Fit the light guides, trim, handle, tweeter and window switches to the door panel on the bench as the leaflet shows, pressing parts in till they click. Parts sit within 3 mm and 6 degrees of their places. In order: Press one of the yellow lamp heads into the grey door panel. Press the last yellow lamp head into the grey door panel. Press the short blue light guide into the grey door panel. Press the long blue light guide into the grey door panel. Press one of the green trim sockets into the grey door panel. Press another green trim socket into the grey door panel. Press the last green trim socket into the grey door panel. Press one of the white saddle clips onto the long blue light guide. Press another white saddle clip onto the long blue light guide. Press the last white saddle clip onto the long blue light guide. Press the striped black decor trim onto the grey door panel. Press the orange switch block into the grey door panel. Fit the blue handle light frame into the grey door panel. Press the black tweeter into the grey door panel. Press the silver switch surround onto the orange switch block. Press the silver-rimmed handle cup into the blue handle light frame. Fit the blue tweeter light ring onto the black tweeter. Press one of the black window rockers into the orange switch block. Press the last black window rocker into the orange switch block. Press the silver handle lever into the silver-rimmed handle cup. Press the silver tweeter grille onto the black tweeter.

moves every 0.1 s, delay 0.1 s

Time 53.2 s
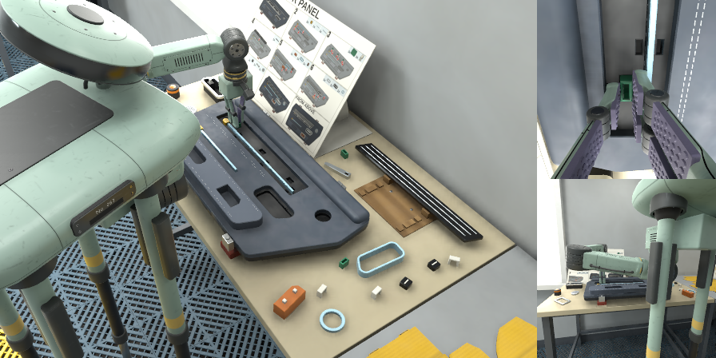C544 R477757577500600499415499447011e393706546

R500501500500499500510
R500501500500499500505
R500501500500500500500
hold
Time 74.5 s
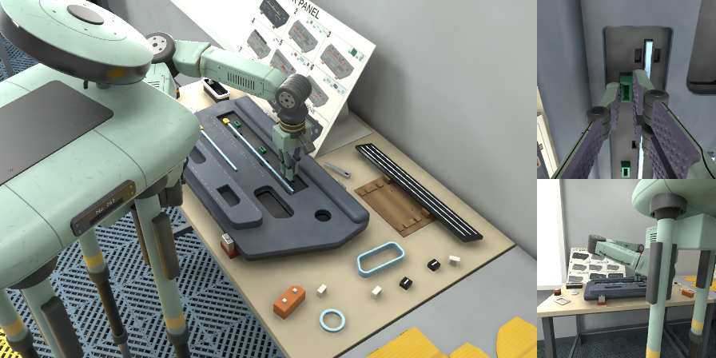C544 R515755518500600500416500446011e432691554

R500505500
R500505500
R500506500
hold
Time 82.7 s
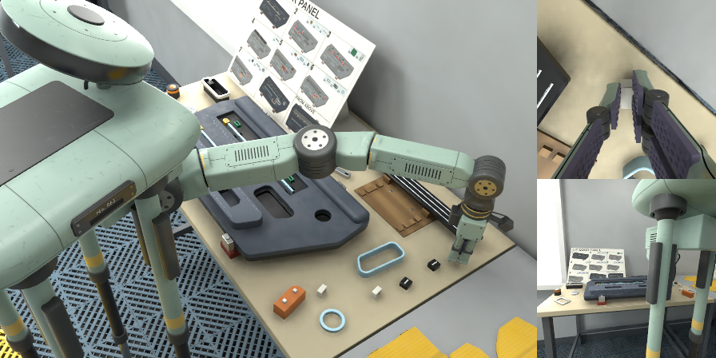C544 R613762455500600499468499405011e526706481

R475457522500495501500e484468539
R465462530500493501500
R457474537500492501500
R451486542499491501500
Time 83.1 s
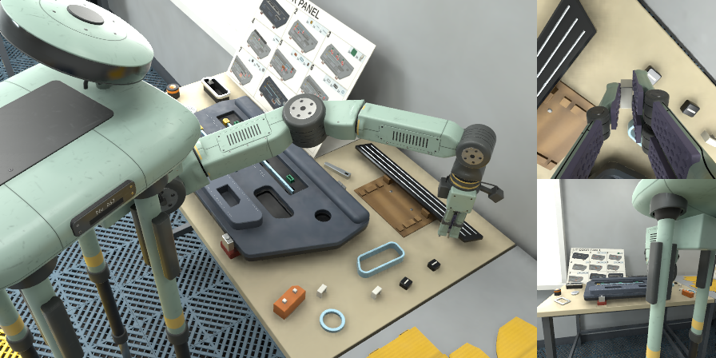C544 R603745463501600500475500403011e519694497

R450495542499490502500
R450499542500490502500e459494553
R449500543500490501500e456501552
R449500543499490501500e453501547
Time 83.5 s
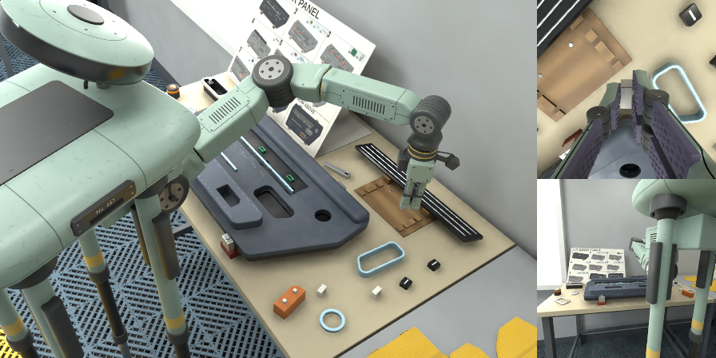C544 R582741480501600500488500401011e502687523

R450500543499490502500
R450501542500490502500e449499535
R450501542500490501500e450511534
R450501543500490501500e448514531
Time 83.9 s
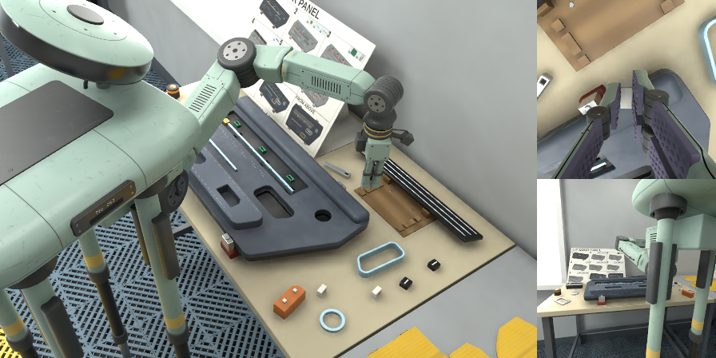C544 R560741498501600500503500400011e480686541

R449500544500490501500
R450500542500491501500
R450500542500491501500
R449500543500490501500
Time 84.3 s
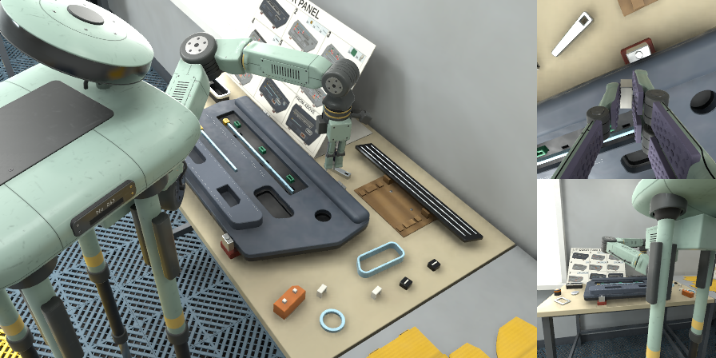C544 R539741516501600500517500401011e456690552

R450500543499490501500
R450500543499490501500
R450501543500490501500e441502495
R450500543501490501500e442499490
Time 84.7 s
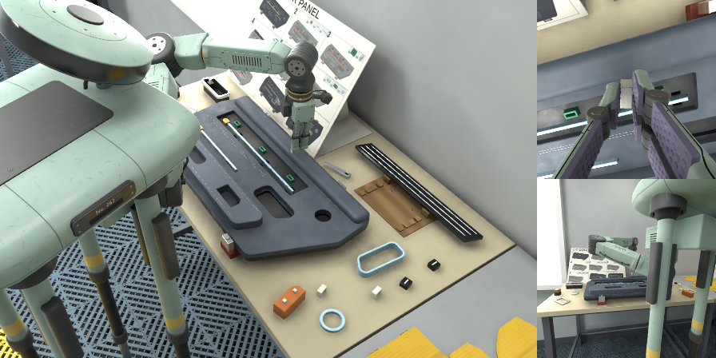C544 R517741534501600499531499405011e430692554

R449500543500490501500e446504488
R450500542500491501500
R453501541500491500500
R457501537500491500500
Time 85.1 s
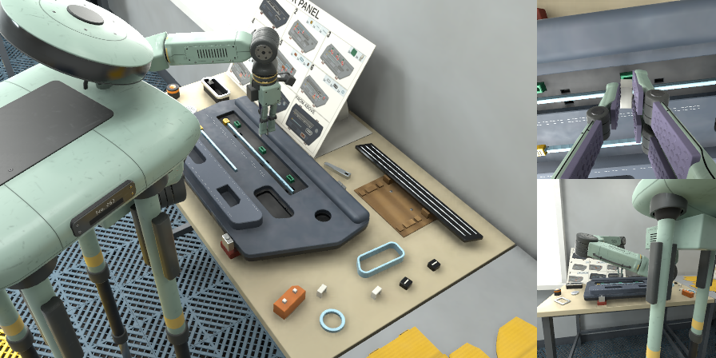C544 R496742552500600499544499410011e406694549

R466506529500493501500
R475513522501495501500
R486521513
R494525505
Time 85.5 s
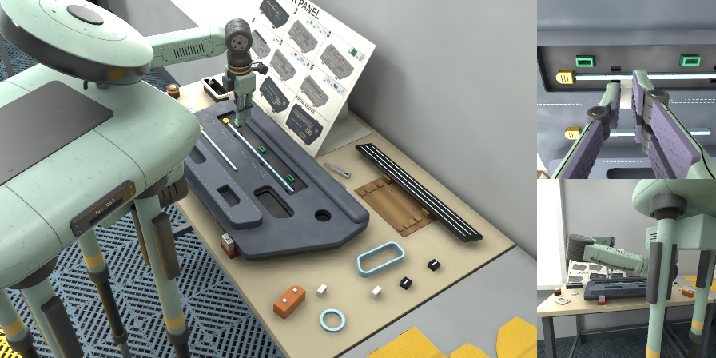C544 R480744564500600499553499415011e393697544

R498522501
R500515501
R500507500
hold
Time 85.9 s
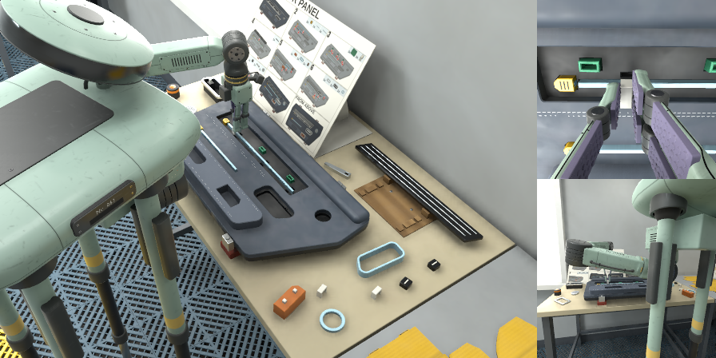C544 R479753566500600500554500416011e391701544

hold
hold
R501500500
R502501501
R502502501
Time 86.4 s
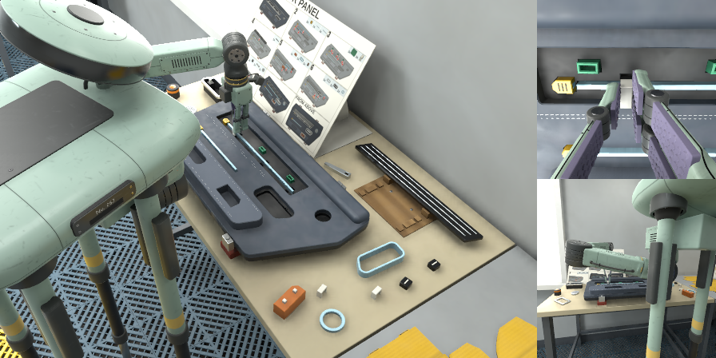C544 R479754566500600500554500416011e391702544

R501504501
R500505500
R500505500
R500505500
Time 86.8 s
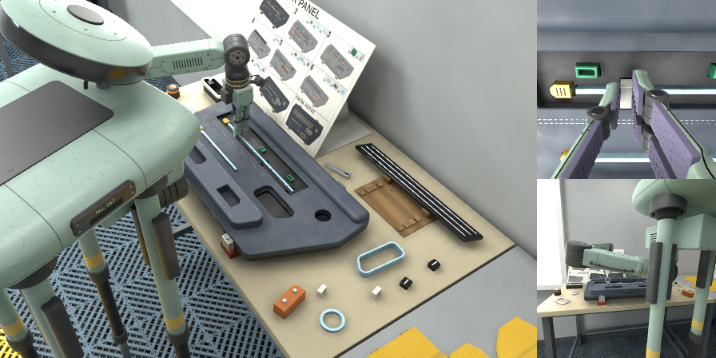C544 R479755566500600500554500416011e392702545

R500506500
hold
R500501500500500500510
R500500500500500500506
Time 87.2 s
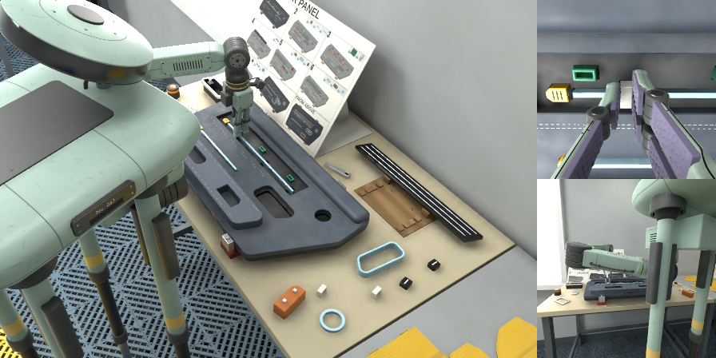C544 R479757566500600500554500416012e392703545

hold
hold
R500499500
R500496500
R500494500
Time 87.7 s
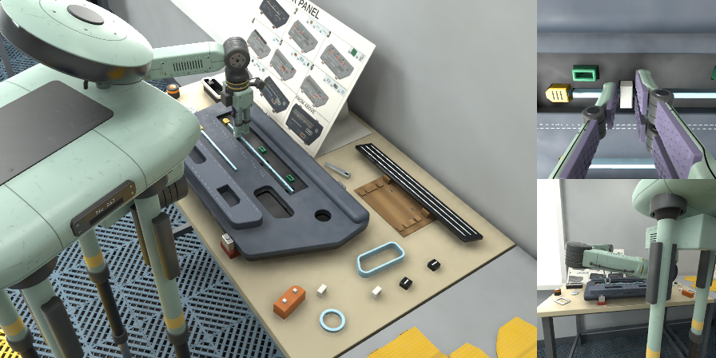C544 R479757566500600500554500416018e392703545

R500495500
R499498499
hold
hold
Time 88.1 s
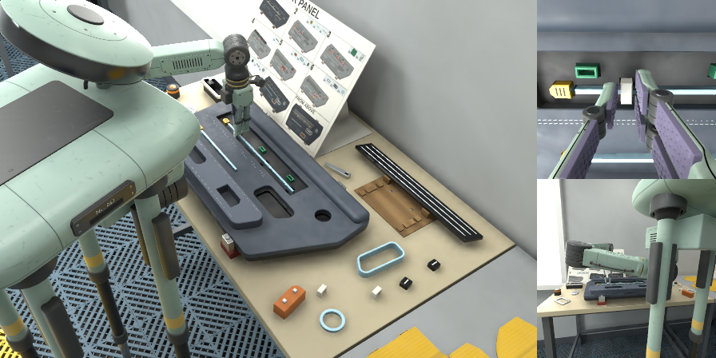C544 R479755566500600500554500416018e392702545

R500500500499500500483
hold
hold
hold
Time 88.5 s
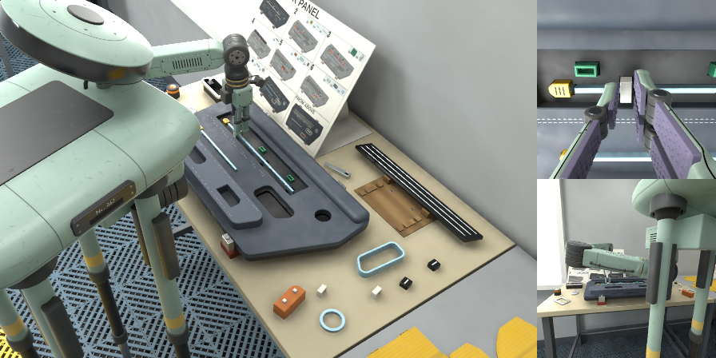C544 R479755566500600499554499416012e392703545

hold
hold
R500501500
R500504500
